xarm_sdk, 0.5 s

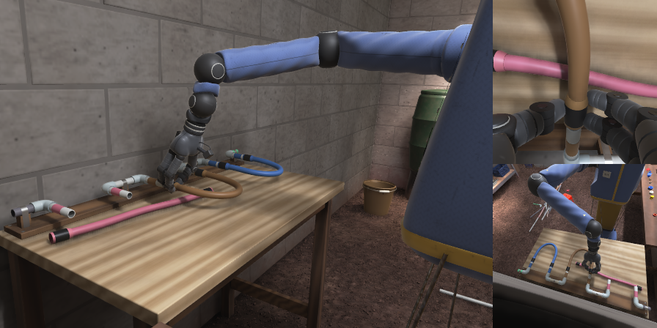R 854 103 66, 34 12 -93, -18 98 6, 20, tips 0 -21 176, 15 22 178, -15 21 177. Base. Camera -27 760 395, 65 -72 -24, -74 -67 4
arm.set_servo_cartesian([854.0, 103.4, 66.3, 176.1, 21.1, -170.9])
arm.set_gripper_position(111)
arm.move_thumb(0.0, -21.0, 175.7)
arm.move_index(15.2, 22.0, 177.7)
arm.move_middle(-15.2, 20.8, 177.5)
base.move(0.0, 0.0, 0.0)

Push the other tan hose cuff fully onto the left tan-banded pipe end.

arm.set_servo_cartesian([866.8, 106.0, 66.5, 176.1, 21.1, -170.9])
arm.set_gripper_position(31)
arm.move_thumb(0.0, 2.1, 165.4)
arm.move_index(15.2, 1.1, 169.7)
arm.move_middle(-15.2, 2.0, 170.5)
